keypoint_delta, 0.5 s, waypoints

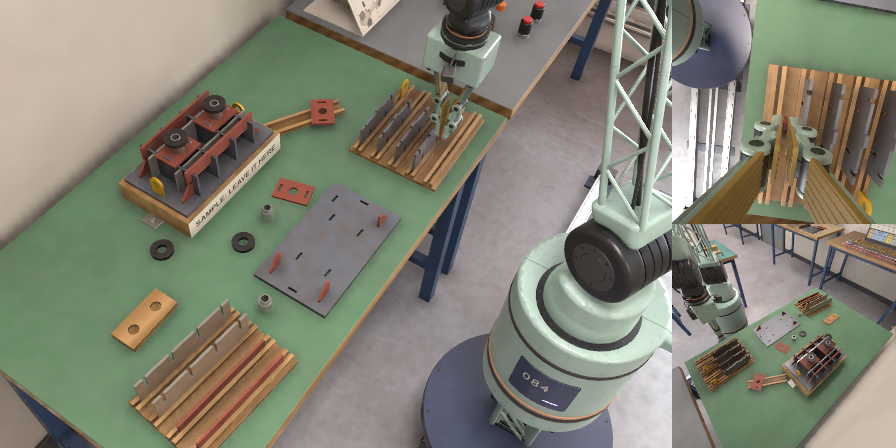R 265 1060 1069, 0 100 1, -85 -1 53, 4. Base. Camera 2001, 3 80 60, 100 -3 0

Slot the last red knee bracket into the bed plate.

R359513428489500502497499497 B500500500
